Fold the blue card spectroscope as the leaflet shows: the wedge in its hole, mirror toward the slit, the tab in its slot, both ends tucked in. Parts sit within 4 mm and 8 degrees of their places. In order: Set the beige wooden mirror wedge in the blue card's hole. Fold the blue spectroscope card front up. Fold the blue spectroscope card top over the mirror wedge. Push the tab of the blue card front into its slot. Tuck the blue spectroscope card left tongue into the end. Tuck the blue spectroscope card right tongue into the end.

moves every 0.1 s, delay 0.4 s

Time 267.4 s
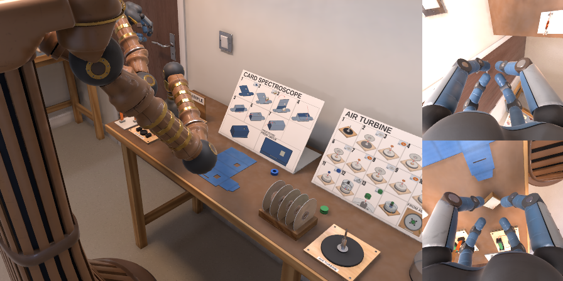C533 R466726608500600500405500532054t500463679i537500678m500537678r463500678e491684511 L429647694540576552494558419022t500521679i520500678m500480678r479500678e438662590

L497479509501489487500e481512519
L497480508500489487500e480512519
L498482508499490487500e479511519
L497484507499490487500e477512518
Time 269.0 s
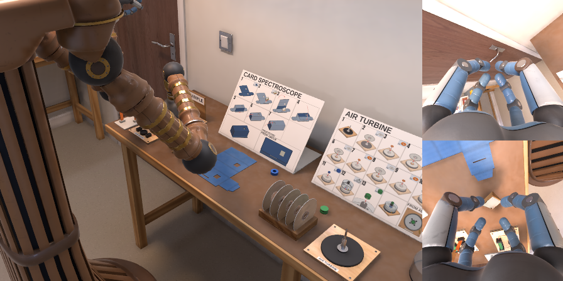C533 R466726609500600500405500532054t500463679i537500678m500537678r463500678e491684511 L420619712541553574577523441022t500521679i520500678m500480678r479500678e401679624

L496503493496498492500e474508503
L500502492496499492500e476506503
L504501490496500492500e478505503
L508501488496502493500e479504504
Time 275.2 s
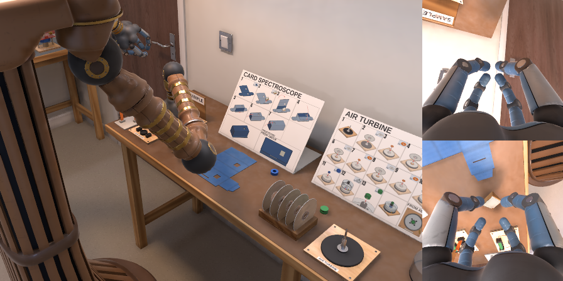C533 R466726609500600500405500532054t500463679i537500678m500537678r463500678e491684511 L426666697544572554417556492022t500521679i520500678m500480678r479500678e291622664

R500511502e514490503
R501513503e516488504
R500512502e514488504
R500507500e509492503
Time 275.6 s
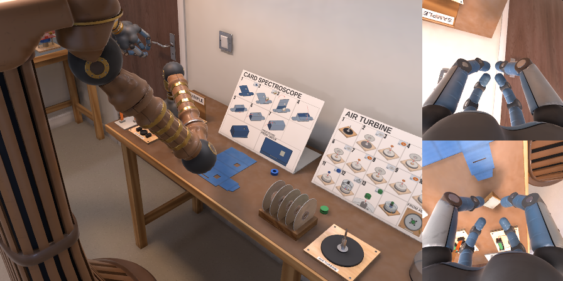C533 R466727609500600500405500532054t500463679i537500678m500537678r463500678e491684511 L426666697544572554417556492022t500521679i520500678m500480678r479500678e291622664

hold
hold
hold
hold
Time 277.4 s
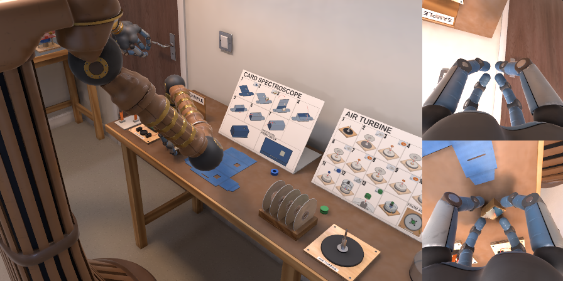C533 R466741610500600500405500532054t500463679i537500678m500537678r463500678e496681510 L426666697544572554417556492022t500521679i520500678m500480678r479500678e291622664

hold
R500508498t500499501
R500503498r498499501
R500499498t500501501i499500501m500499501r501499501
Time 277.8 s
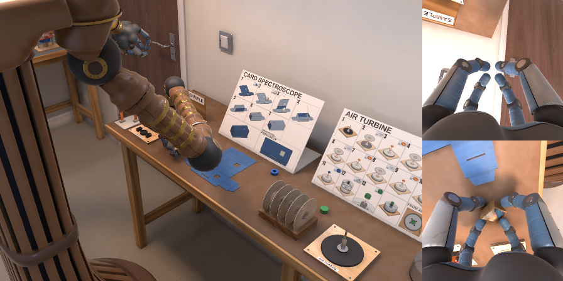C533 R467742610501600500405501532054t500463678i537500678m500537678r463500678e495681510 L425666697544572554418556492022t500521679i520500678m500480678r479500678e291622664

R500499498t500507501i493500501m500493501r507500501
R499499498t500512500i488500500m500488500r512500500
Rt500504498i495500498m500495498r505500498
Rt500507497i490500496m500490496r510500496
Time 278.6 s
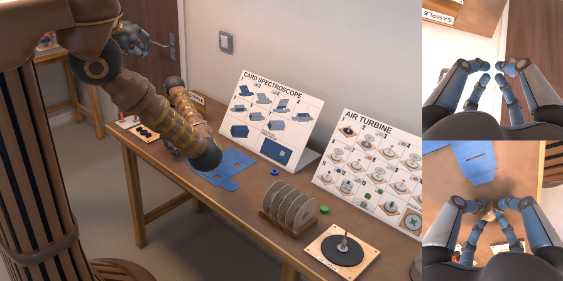C533 R466741610500600500405500532038t500471678i529500678m500529678r471500678e495682510 L426666697544572554417556492022t500521679i520500678m500480678r479500678e291622664

R500499498
hold
R502496497 L502500494499500500500e503497503
R510480489 L510505474495503501500e510499507
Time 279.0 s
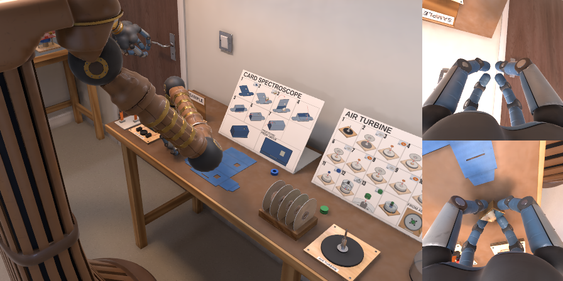C533 R466741610500600500405500532035t500473679i528500678m500528678r473500678e495682510 L426666697544572554417556492022t500521679i520500678m500480678r479500678e291622664

R519465480500502500500e523486487 L520511453490506502500e519504511
R529468469500507499500e540473479 L525514444488507502500e526507514
R536478462500512498500e545468470 L526516443487508502500e529509514
R539488458499514498500e534475463 L527517444487508503500e532512513
R539495457499514498500e517488457 L527518446487508503500e535514512
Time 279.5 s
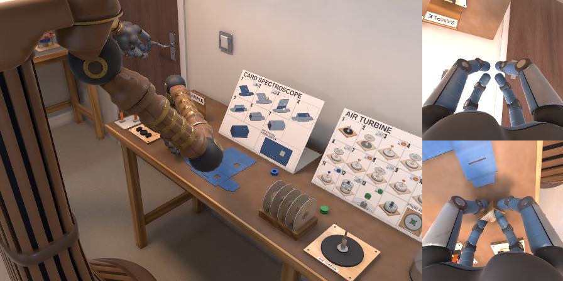C533 R468737608500600500405500532035t500473679i528500678m500528678r473500678e497681508 L427667692544574550417555492022t500521679i520500678m500480678r479500678e293622665

R539501458500515497500e506497454 L527519447487508502500e537516510
R539505458500515497500e500500453 L528521448487507502500e538519508
R538512459500514497500 L529523448487507502500e540521506
R536519462500514497500 L530524449487508502500e540522503
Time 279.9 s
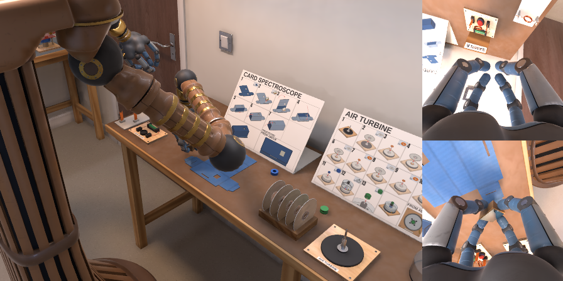C533 R483727592503600501412503547035t500473679i528500678m500528678r473500678e512670493 L438675667546583530414550492022t500521679i520500678m500480678r479500678e305626670

R525523473500512498500 L530525451487508502500e540523500
R513521485500508498500 L530527452487508502500e539524497
R504513493499504498500 L530530454487508501500e538526493
L530532455487508501500e536526491
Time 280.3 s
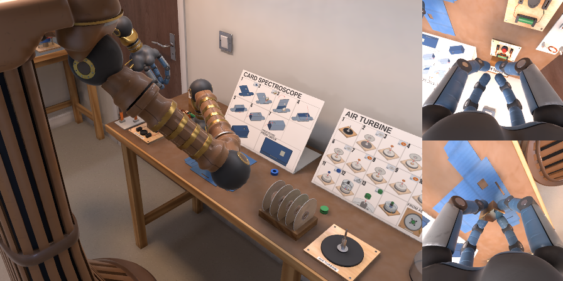C533 R500730574508600501424506565035t500473679i528500678m500528678r473500678e512670471 L450685643545589508411546492022t500521679i520500678m500480678r479500678e322634674

R499499500500500500500 L529535457487508502500
L528538460488507501500
L527542463490505501500
L524547467493504500500
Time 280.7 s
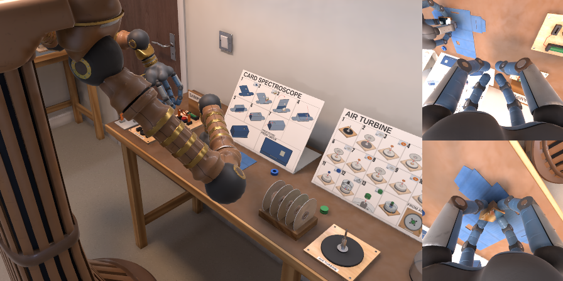C533 R507739566510599499434507575035t500473679i528500678m500528678r473500678e508672462 L464698620541590485409541494022t500521679i520500678m500480678r479500678e340645672

L518553475496502499500e520525480
L512554484499500499500
L505539493
L500521499
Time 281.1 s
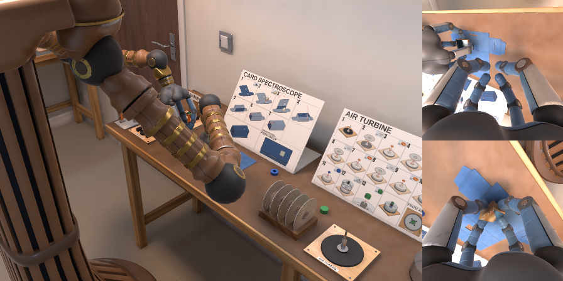C533 R507739566510599499434507575035t500473679i528500678m500528678r473500678e508672462 L476715601535587465407536497022t500521679i520500678m500480678r479500678e355657665

L499512501
L499511501
L499508501t500501501
Lr499501501
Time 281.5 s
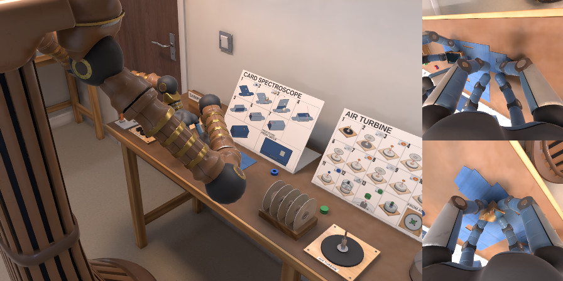C533 R507739566510599499434507575035t500473679i528500678m500528678r473500678e508672462 L482736593534586461407536498022t500521679i520500678m500480678r479500678e361667657

Lt500505503r498502502
Lt500507504r497503502
Lt500508505r496503503
Lt500509505r495503503
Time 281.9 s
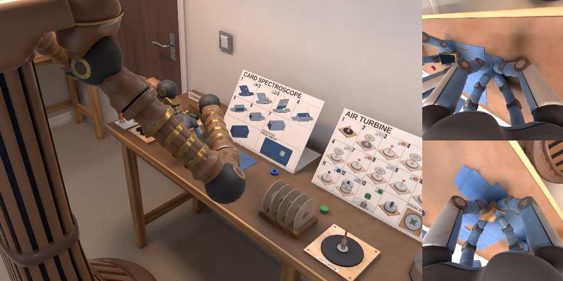C533 R507738566510599499434507575035t500473679i528500678m500528678r473500678e508672462 L482740593535586461407536497017t500517676i520500678m500480678r481498677e361668656

Lt500510505r494504503
R499500500 Lt500511505
Rt500507496i490501496r509501496 Lt500512506r493504503
R499499500 Lt500513506
Lr492504504
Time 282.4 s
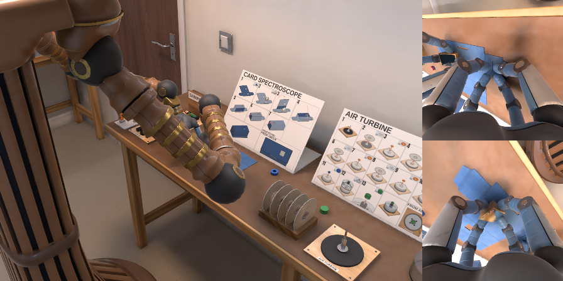C533 R507739566510599499434507575035t500473679i528500678m500528678r473500678e508672462 L482740593534586461407536497017t500516677i520500678m500480678r482499678e361668656

Lt500514507r492504504
R500500499500499500500 Lt500515507r491503504
R500502497500498500500 Lt500515507
R500504496 Lt500516507r490503504
R500504498500499500500
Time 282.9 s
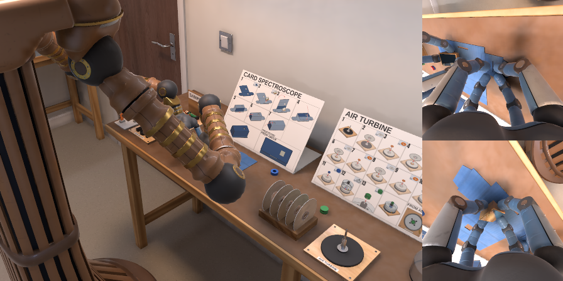C533 R507739566510599499434507575035t500473678i527501678m500528678r473500678e508672463 L482740593535586461407536497018t500517677i520500678m500480678r482500678e361668656

R499502500 Lt500517507r489503504
R497501500 Lt500517507r489502504
R496501500 Lt500518507
R495502500500500501500
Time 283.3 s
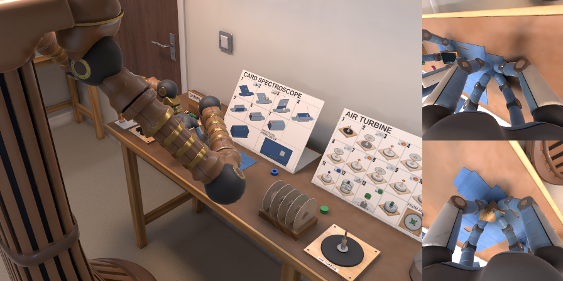C533 R507740565510599500432507573035t500473678i527501678m500528678r473500678e508672461 L483739593535586461407537497019t500518678i520500678m500480678r481501678e361668656

R497502500500500504500 Lt500519507
R500502500500500506500 Lr489501505
R502502500500500506500 Lt500519507
R502502500500500505500 Lr488500505
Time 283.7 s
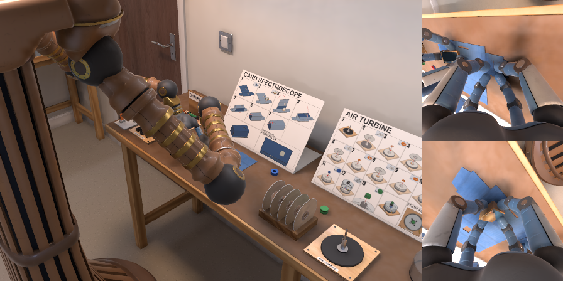C533 R506740565510599500432507573035t500473678i527500678m499528678r472500678e508672461 L483739593535586462407537497019t500518678i520500678m500480678r480501678e361668656

R502501500500500503500
Lt500519508
R500501500
Lr487499506
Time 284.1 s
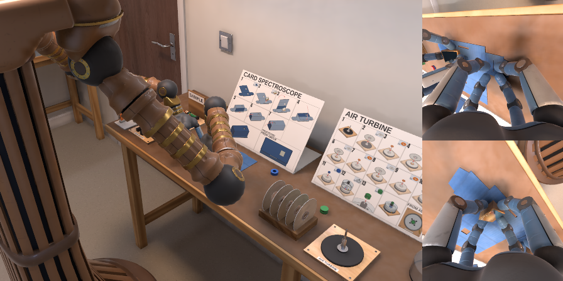C533 R506741565502600500432501573035t500473678i527501678m500528678r472500678e508672461 L483739593535585462407537497020t500519678i520500678m500480678r480501678e361668656

hold
Rt500504499i495500498m500495498r505500498 Lr487499506
Rt500501500i499500500m500499500r501500500
Rt500499500i501500500m500501500r499500500 Lr487498505
Rt500498500i502500500m500502500r498500500
Rt500497500i502500500m500502500r498500500 Lr486498505
Rt500497500i503500500m500503500r497500500 Lr487499505
Rt500492500i509500500m500508500r492500500
Rt500491501i510499501m500509501r491500501 Lr487499505
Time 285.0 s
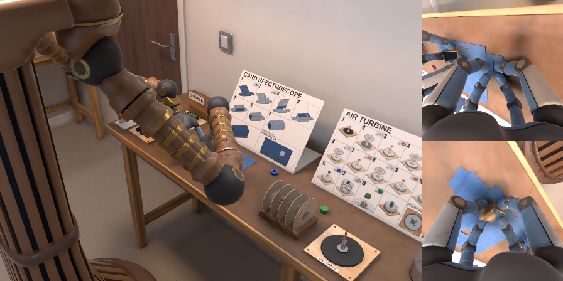C533 R507741565500600500432500573037t500472678i528501679m500529679r471500678e508672461 L483739593535585462407537497020t500519678i520500678m500480678r480501679e361668656

Rt500491501i510499501m500509501r494500501
Rt500493501i507499501m500507501r496500501 Lr487500505
R499496500t500498501r497500501 Lr487500505
R499487500t500502499i497500499m500497499r502500499 Lr488500506
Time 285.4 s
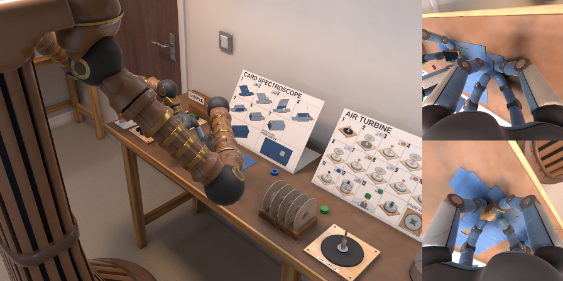C533 R507741565500600500432500573046t500467678i533501678m500533678r467500678e508672461 L483739593535585462407537497020t500519678i520500678m500480678r479499679e361668656

R501477503500499501500t500510497i486500496m500486496r512500496
R505469510500497501500t500515494i477500491m500477491r521500491 Lr488501506
R511471518499491501500t500508496i486500494m500486494r513500494 Lt500518507
R517480526498483503500t500488502i511500502m500511502r489500502
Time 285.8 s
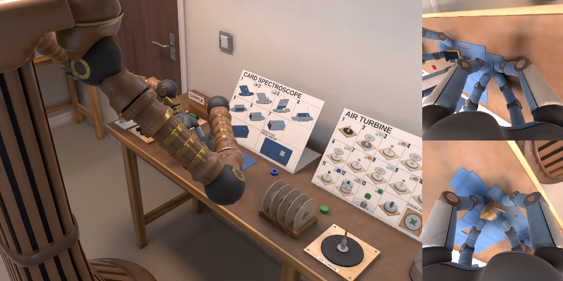C533 R507739565500600500432500573060t500460679i540500679m500541679r462500679e508672461 L483739593535585462407537497020t500519678i520500678m500480678r479499679e361668656

R520489532498477504500t500468505i536500507m500536507r463500507
R520495534499476504500t500471504i539500506m500539506r461500506
R521500533500476504500t500478501i528500502m500528502r472500502 Lt500517506
R521506532500475504500
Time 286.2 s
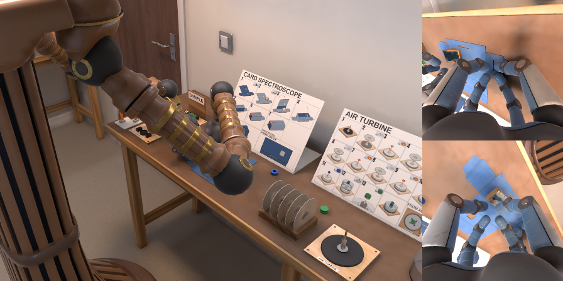C533 R511728571498600499424499565029t500473674i522500672m500522672r479500672e514667466 L483739593535585462407537497021t500520678i520500678m500480678r479499679e361668656

R521513530499476503500t500495500i505500500m500505500r494500500
R520519528499477503500 Lr487501504
R516521521500482502500 Lt500516506
R511519513501492500500
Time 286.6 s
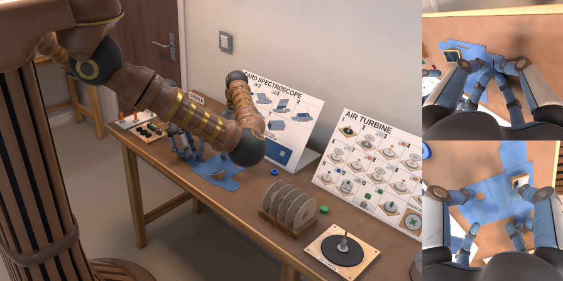C533 R520726585492600494406494533104t500438679i562500679m500562679r439500679e523657483 L483739593535585462407537497021t500520678i520500678m500480678r479500679e361668656

R506513506 Lt500516507r488502505
R502506501 Lt500510505r493502503
Lt500501501i495500498m500505498r503501499
Lt500497499i491500496m500509496r509501496
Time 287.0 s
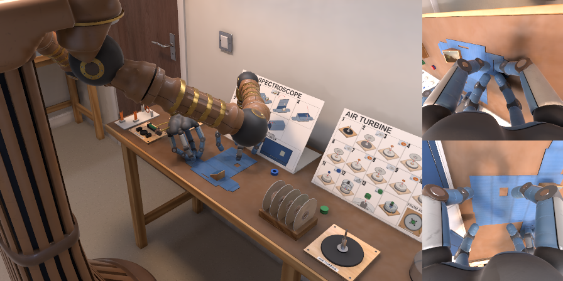C533 R528734596489599490401490503109t500435679i564500679m500564679r435500679e526651499 L483739593535585462407537497021t500520678i520500678m500480678r479499679e361668656

R499500499500500500500 Lt500497499
R499503499 Li496500498m500504498r504502498
R498509500500499500500 Lt500508504i507500503m500493503r493501503
R497510499500496499500e499499505 Lt500510506i508500504m500492504
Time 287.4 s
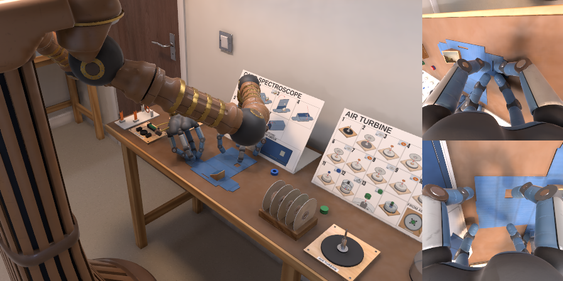C533 R529737597490599490401490503109t500435679i565500679m500564679r435500679e525652501 L482740593535586462407536497016t500517676i518500678m500482678r481498678e361668656

R498505496500493499500 Lt500511506r492500504
R499502494500493500500 Lt500512506r492500504
R499502495499495501500 Lt500513506r492500504
R498501496499497501500r502503501 Lt500514507r491500505
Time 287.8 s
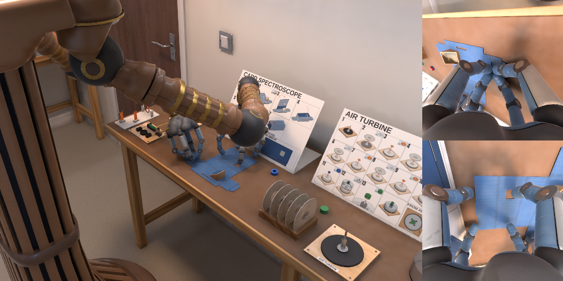C533 R529740597490599490401490502109t500435679i565500679m500565679r435500678e525653501 L482741593534586462407536497010t500514674i516500677m500484677r485500675e361669656

R498500497501498502500r504504501 Lt500515507r491500505
R498499497502499504500 Lt500516508r490500505
R498497497503500506500r505506500 Lt500516508r489500505
R497496497505502508500r506507499 Lt500517508r489500505
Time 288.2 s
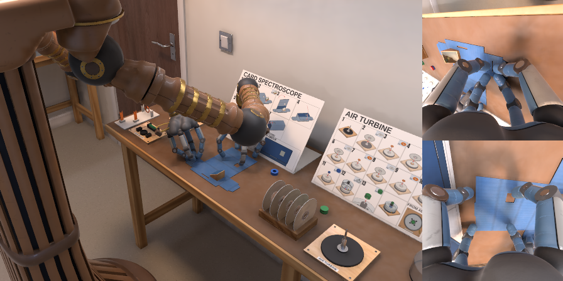C533 R529740596491599490401490493109t500435679i565500679m500565679r432497678e525652500 L483740593535586462407537497016t500515676i521500679m500480679r483500677e361668656

R497495496507503509500 Lt500518508r489500505
R497496496506502507500r506508499 Lt500518508r489500505
Rr506509499 Lt500519508r488500505
R497500499500499502500r506509499 Lt500519508
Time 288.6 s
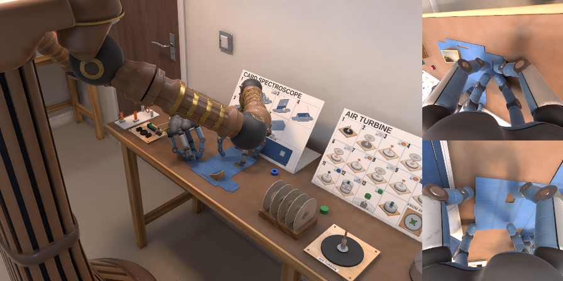C533 R529739596485599495401485493109t500435679i565500679m500565679r432496679e525653497 L483740593535585462407537497018t500517677i521500679m500479679r482500678e361668656

Lt500520507
R496500499r506509500 Lr488500505
R496500498500500500500r506510500 Lt500521507
R495500496500503501500r506510500 Lr488500505
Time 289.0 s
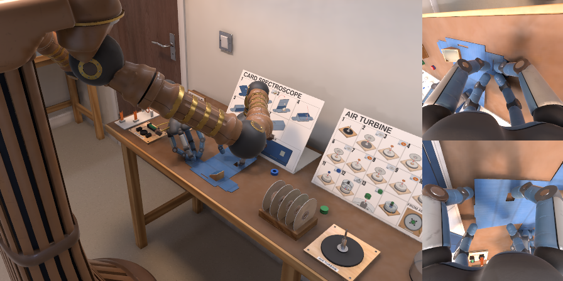C533 R529738595478598503402478496109t500435679i565500679m500565679r434497679e524656491 L483739593535586462407537497019t500518678i521500679m500479679r481500678e361668656

R494500496500505501500
R493499498500506501500r506509499 Lr488500505
R492499501498508500500 Lt500519508
R494501505495512497500
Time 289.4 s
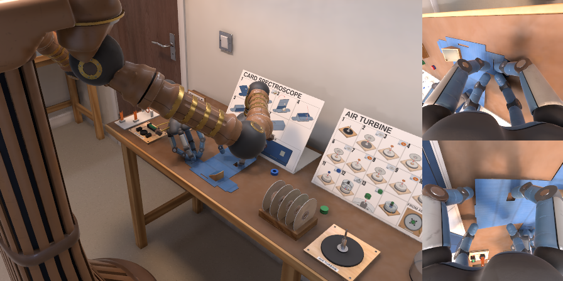C533 R529738595478597504402478498109t500435679i565500679m500565679r435499679e524656491 L483739593535585462407537497020t500519678i521500679m500479679r480500679e361668656

R494503506491510494500 Lr488500505
R494504505487504491500r502504499e505487533
R494504501488497491500t500503500
R495502496493491495500t500504500r499502500
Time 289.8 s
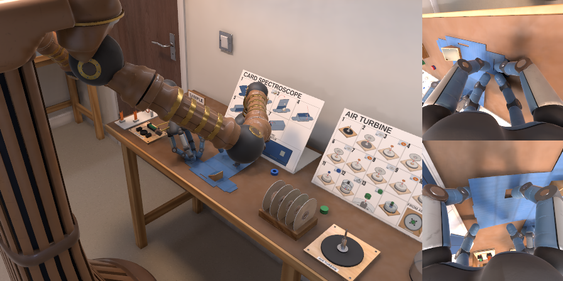C533 R527737595479598505403479511111t500434679i565500679m500565679r437503679e522658489 L483739593535586462407537497021t500520678i521500679m500479679r480500679e361668656

R497499493497486498500t500505499r499501500 Lt500518508r488501505
R500496493500484500500r501500500
R499491494500487502500t500504500r503501500 Lt500518507r488501504
R497485495500493502500t500500501 Lr488502504
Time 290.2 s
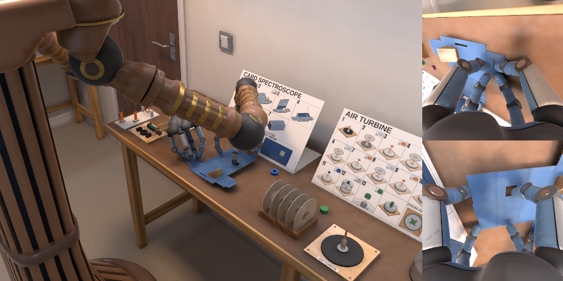C533 R527739596490599491402492516112t500432679i564500679m500565679r438505678e524654499 L483739593535585461407537497021t500520678i521500679m500479679r479499679e361668656

R494479495t500498500r506506499 Lt500517507
R491474494499500500500t500498500r507507499 Lt500517507r489502504
R486471491498501499500r508508499e506489497
R481470486498501500500r508509499e506490493 Lr490503504
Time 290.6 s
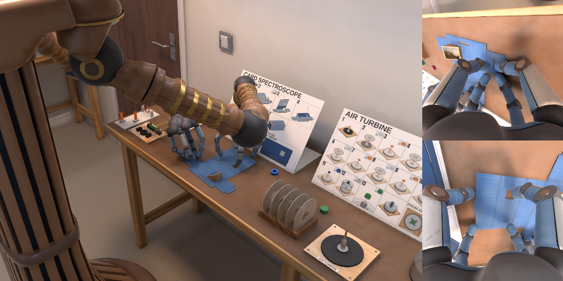C533 R527736594492599489400492498107t500438679i564500679m500565679r432497679e526652499 L483739593535586461407537497021t500520678i521500679m500479679r478499679e361668656

R475471480498502500500r509510499
R468475474499502500500r509511500
R462481469501502499500r509511500 Lt500516506
R457488465503502498500r508509500e497508469 Lr491503504
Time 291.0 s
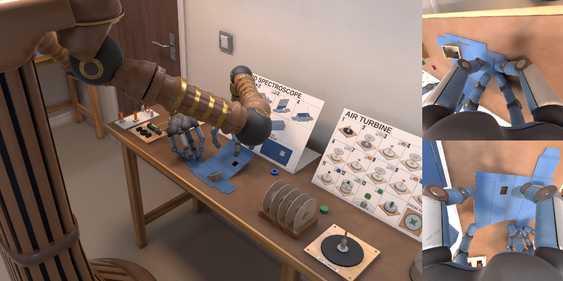C533 R524724591494599489400494501109t500435679i564500679m500565679r432496679e528648495 L483739593535585461407536497021t500520678i521500679m500479679r478499679e361668656

R473492477502501499500e507489482 Lr491504504
R504492503499500502500r503503500e513477507 Lt500515506
R524495521496499505500r501502500
R527502525495499506500r500502500 Lr492504504
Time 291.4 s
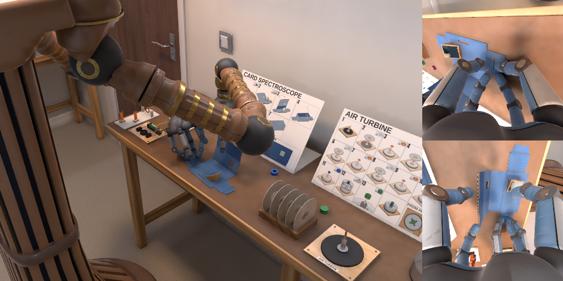C533 R510714580497600493400497506109t500435679i564500679m500565679r438504679e528649484 L482739593535585461407537497021t500520678i521500679m500479679r478499679e361668656

R529506527495500506500t500506500i495500500m500495500r501494500
R534507531495501506500t500511500i489500500m500489500r500492500 Lt500514506
R536512532495501507500t500512500i488500500m500488500
R534518530496502507500t500512500i488500500m500488500e494494544 Lr493504503
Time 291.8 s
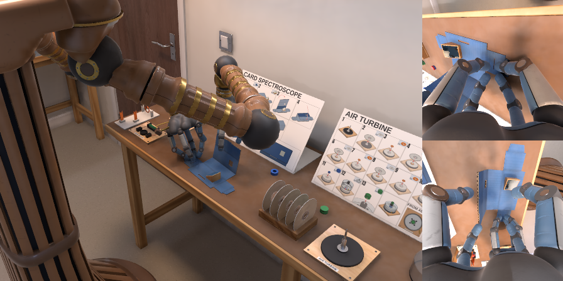C533 R512712582494599492400494506109t500436679i564500679m500565679r441508679e532643484 L483739593535586462407537497021t500521678i521500679m500479679r478499679e361668656

R525521522497502505500t500512500i488500500m500488500e493495537 Lt500513506
R507519506497501504500t500512500i488500500m500488500e492504521
R493516493497500503500t500512500i488500500m500488500e494509507
R490513490496500503500t500511500i488500500m500488500 Lr493505503
